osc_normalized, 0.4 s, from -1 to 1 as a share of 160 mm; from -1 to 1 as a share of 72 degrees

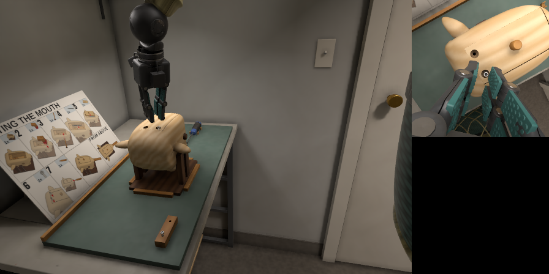R 711 -242 1089, 16 -12 -98, -58 -81 0, 18. Base. Camera 293 341 1329, 37 -83 -42, -92 -39 -4

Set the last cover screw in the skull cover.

[-0.254, 0.454, -0.304, 0.000, 0.000, 0.000, 0.68, 0.000, 0.000, 0.000]
